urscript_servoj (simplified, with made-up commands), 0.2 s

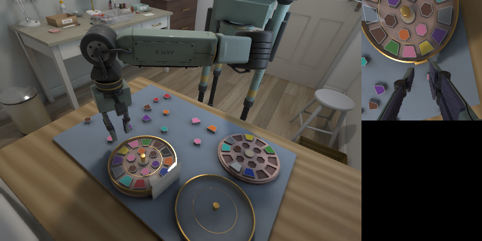R joints -26 109 92 80 71 92 -113, 788 -150 859, 0 0 -100, 86 -50 0, 29. Torso joints 551. Base. Camera 1068 176 1257, -68 -32 -66, -47 88 7
servoj([-0.4558, 1.9002, 1.6064, 1.3910, 1.2386, 1.5994, -1.9780])
rq_move(194)
set_torso([0.551])
set_base([0.000, 0.000, 0.0000])

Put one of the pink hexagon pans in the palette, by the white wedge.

servoj([-0.3729, 1.8682, 1.6338, 1.3327, 1.2646, 1.5812, -1.9341])
set_base([0.000, 0.000, 0.0002])
